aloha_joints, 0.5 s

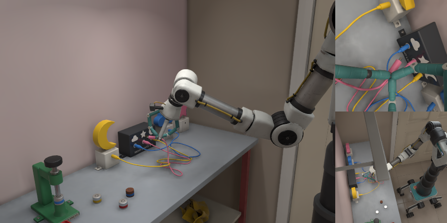R joints 21 6 -25 100 -1 -90 88, 649 -141 83, 50 -3 -87, 39 -88 26, 2, tips 0 -8 166, 6 3 165, -5 5 168. Torso joints 472. Base. Camera 36 719 520, 52 -81 -29, -85 -53 -2
[0.360, 0.100, -0.442, 1.753, -0.010, -1.570, 1.535, 0.01, 0.000, -0.008, 0.166, 0.006, 0.003, 0.165, -0.005, 0.005, 0.168, 0.472, 0.000, 0.000, 0.000]

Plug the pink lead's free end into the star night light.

[0.236, 0.260, -0.274, 1.821, 0.014, -1.359, 1.514, 0.00, 0.000, -0.006, 0.165, 0.006, 0.003, 0.165, -0.002, 0.001, 0.165, 0.471, 0.000, 0.000, 0.000]
